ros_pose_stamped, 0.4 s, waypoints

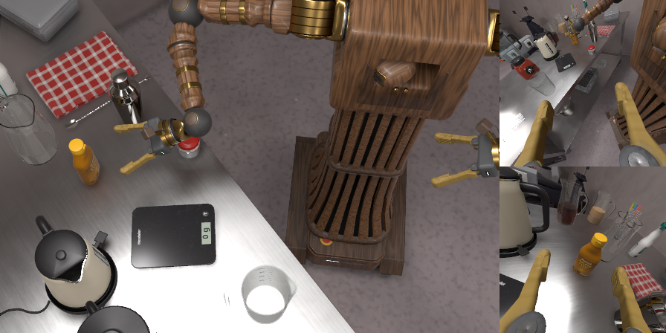R 352 -671 181, 27 -89 -38, -94 -32 8, 100. L 369 75 342, -4 -86 -51, -100 8 -5, 100. Camera 1053 -263 1642, -43 -5 -90, -12 99 0
right_pose: {position: {x: 0.3521, y: -0.6709, z: 0.1809}, orientation: {x: 0.688, y: -0.465, z: 0.431, w: 0.352}}
right_gripper: {position: 0.1000}
left_pose: {position: {x: 0.3691, y: 0.0747, z: 0.3420}, orientation: {x: 0.583, y: -0.646, z: 0.350, w: 0.348}}
left_gripper: {position: 0.1000}

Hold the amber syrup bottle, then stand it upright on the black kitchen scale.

right_pose: {position: {x: 0.3523, y: -0.7330, z: 0.1112}, orientation: {x: 0.591, y: -0.595, z: 0.384, w: 0.387}}
left_pose: {position: {x: 0.3694, y: 0.0747, z: 0.3418}, orientation: {x: 0.583, y: -0.646, z: 0.350, w: 0.347}}
